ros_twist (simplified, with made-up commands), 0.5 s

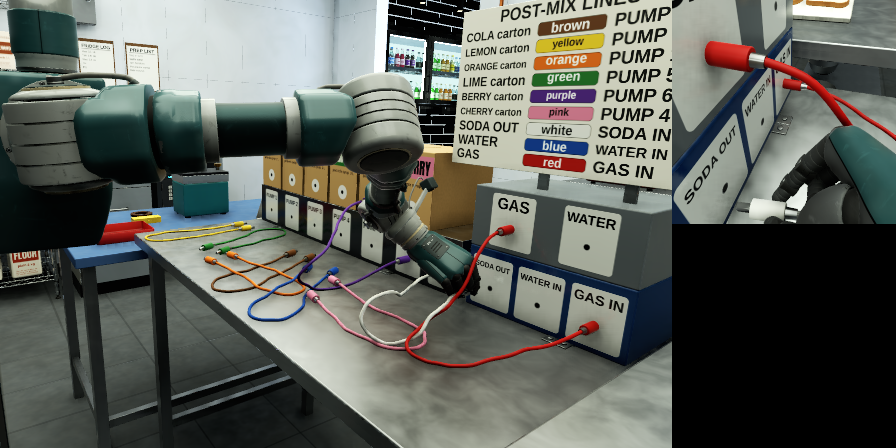R 701 -143 878, 59 5 -80, 10 -100 0, 3, tips 14 33 124, 16 58 126, 7 45 63, -10 43 56, -22 42 51. Base. Camera 47 -753 1195, 50 84 -23, 86 -50 3

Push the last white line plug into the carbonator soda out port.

twist: {linear: {x: 0.004, y: -0.003, z: -0.001}, angular: {x: 0.00, y: 0.00, z: 0.00}}
gripper: {position: 0.000}
thumb: {thumb_x: -0.003, thumb_y: -0.027, thumb_z: 0.014}
index: {index_x: -0.006, index_y: 0.024, index_z: 0.014}
middle: {middle_x: 0.000, middle_y: 0.000, middle_z: 0.000}
ring: {ring_x: 0.000, ring_y: -0.001, ring_z: -0.002}
little: {little_x: 0.000, little_y: 0.000, little_z: 0.000}
cmd_vel: {linear: {x: 0.000, y: 0.000}, angular: {z: 0.000}}
